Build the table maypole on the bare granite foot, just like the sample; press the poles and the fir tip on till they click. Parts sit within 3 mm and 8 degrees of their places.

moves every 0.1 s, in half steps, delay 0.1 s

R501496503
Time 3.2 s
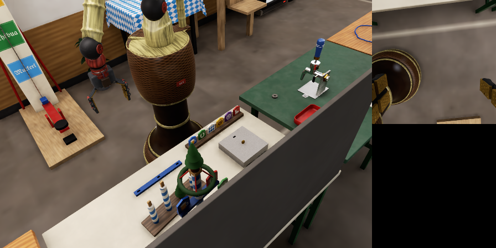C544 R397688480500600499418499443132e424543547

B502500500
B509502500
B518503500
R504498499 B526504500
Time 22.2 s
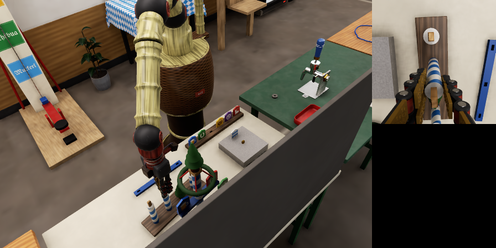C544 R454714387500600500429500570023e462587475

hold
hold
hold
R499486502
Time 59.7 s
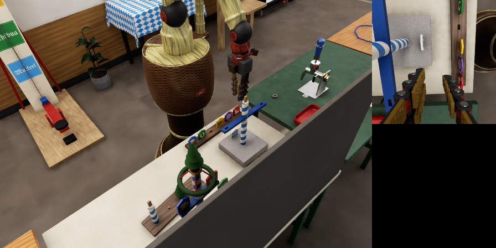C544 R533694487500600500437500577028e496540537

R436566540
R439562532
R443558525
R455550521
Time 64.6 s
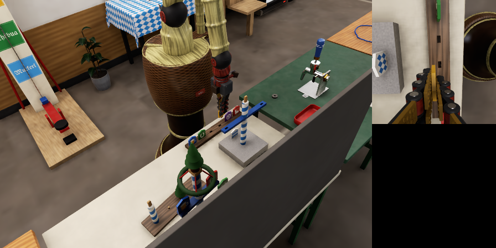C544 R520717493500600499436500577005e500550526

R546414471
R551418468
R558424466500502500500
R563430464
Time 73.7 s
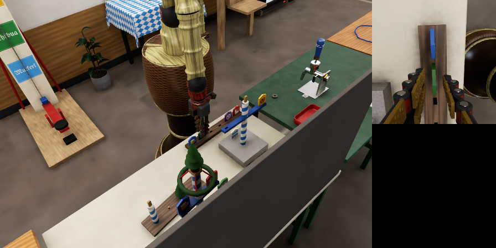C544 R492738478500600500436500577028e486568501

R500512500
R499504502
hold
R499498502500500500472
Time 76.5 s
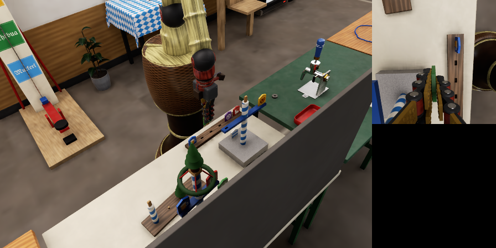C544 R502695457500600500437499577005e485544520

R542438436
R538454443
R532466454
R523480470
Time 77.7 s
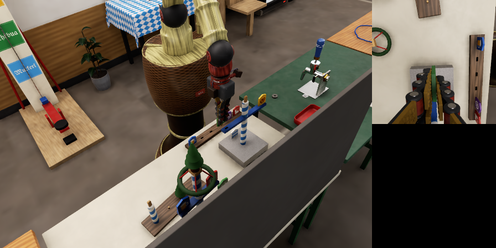C544 R514684442500600500437500578005e489545516

R528504511
R520506509
R507510504
R499510502
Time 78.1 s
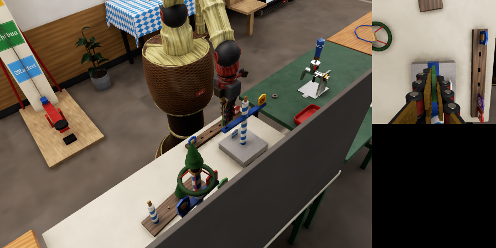C544 R518686444500600500437499578005e491546516

R498510499
R499508502
R499510502
R499508502
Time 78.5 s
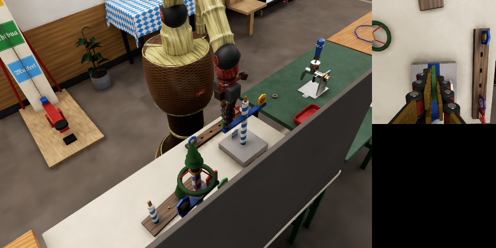C544 R518689443500600500437500578005e492547514

R499506502
hold
hold
hold
R499498502500500500518
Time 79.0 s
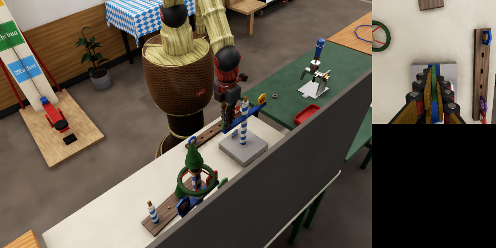C544 R518690443500600500437500578005e492548514

hold
hold
hold
hold
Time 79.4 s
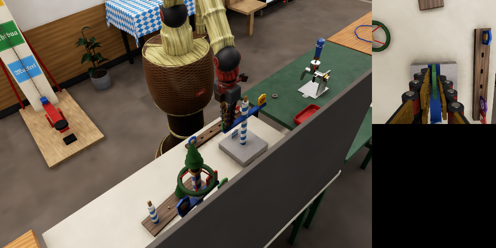C544 R518690443500600500437500578020e492548514

hold
hold
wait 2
R499488502
R499474502
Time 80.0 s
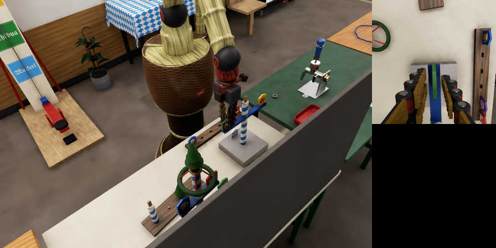C544 R518690443500600500437500578024e492548514

R499454502
R504444499500500500516
R520446490
R539460479
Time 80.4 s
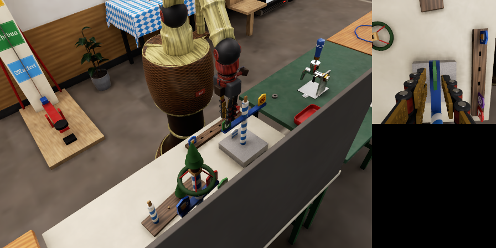C544 R520679442500600500437500578024e491544518

R562482466
R580504457
R587522455
R584532456
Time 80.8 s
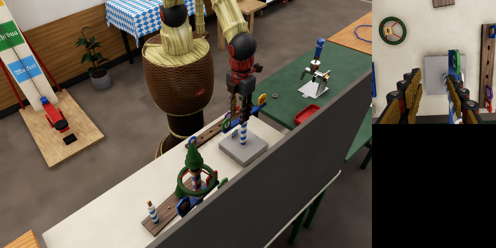C544 R534678434499600501437499578040e500550511

R581540459
R579544459495502496500
R578550461493504496500
R578556463494504494500
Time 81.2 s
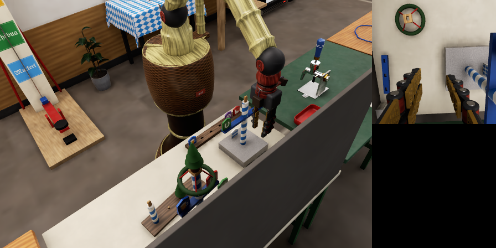C544 R552688425500600500438500579040e511563501

R575560464494504494500
R571564465492504493500
R568566466492504493500
R568568468494504494500
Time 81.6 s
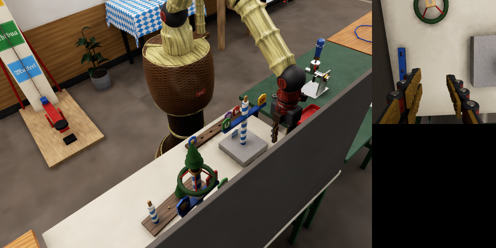C544 R569702416502600496441505580040e520578494

R563568470493504496500
R555566474493504496500
R544556483
R530544487495502496500
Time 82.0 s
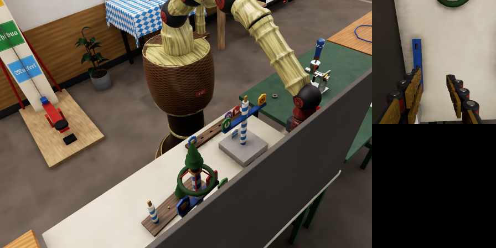C544 R582717410504600493443508582040e528595489

R518528491
R508516496
R503504499499500497500
hold
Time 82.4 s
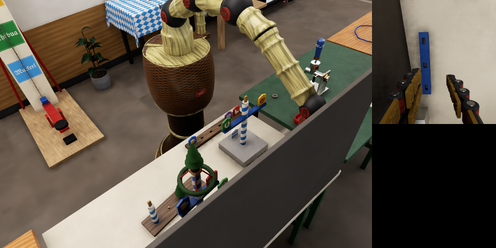C544 R587723408505599491444510582040e530600488

hold
hold
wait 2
R496496501
R494496500
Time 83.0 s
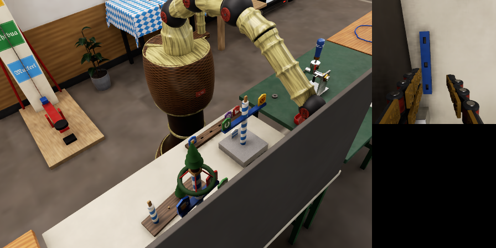C544 R587723408506599491444510582040e530600488

hold
hold
hold
R501502496
R503512492
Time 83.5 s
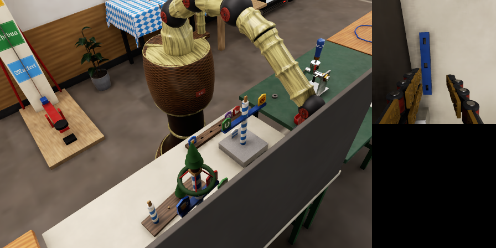C544 R586723408506599491444510582040e530601488

R504528487
R508542484
R507550485
R503552492
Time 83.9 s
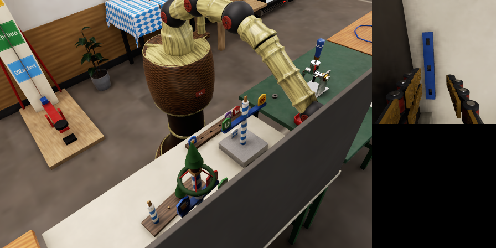C544 R588731405505600492444510582040e532611485

R499540496
R499530497
R499524497
R498524499
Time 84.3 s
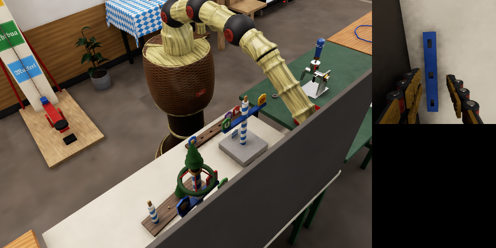C544 R589740403506599491444510582040e533619484

R497520501
R498512499
R497508501
R497504501
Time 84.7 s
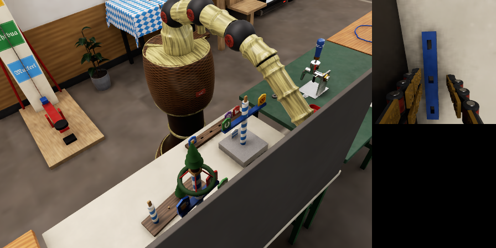C544 R589745403506599491444510582040e533623484

R496502505502500501500
R493500508505500504500
R489498513507500504500
R485496518507500504500
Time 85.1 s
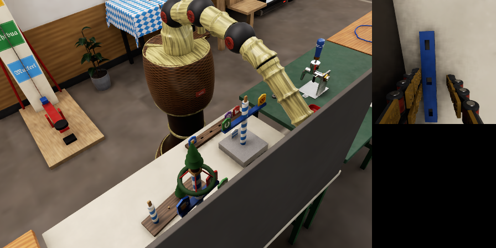C544 R588746404503600495443506582040e533625483

R482498522509500505500
R482498522509500505500
R487498515
hold
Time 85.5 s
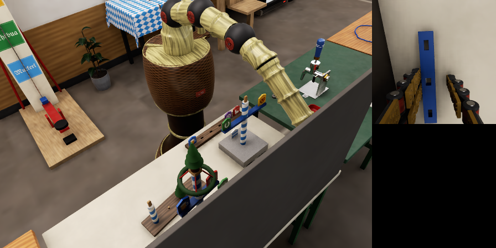C544 R586747408500600500443500582040e533624483

hold
R497496501500500500460
hold
hold
hold
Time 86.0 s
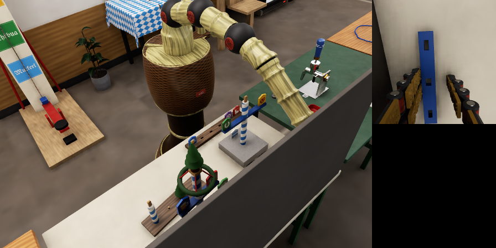C544 R586747408500600500443500582040e533624483

hold
hold
hold
hold
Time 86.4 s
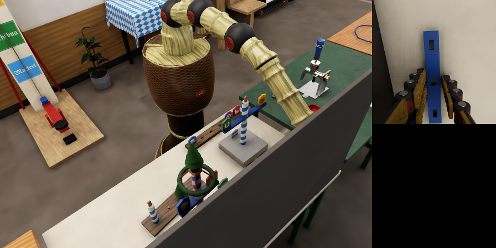C544 R586746408500600500443500582022e533624483

hold
hold
hold
hold
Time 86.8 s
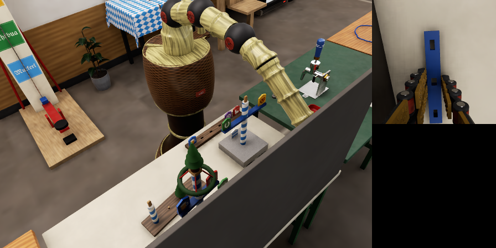C544 R586746408500600500443500582021e533624483

R497486501
R497476503
R490462505
R478450509
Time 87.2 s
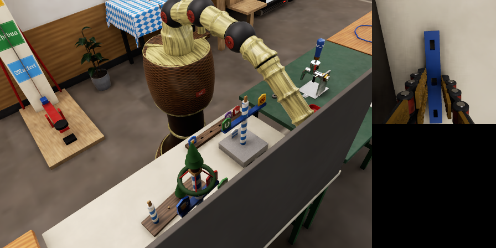C544 R586744408500600500443500582021e533620484

R468430513
R459418522
R453410528
R449408532
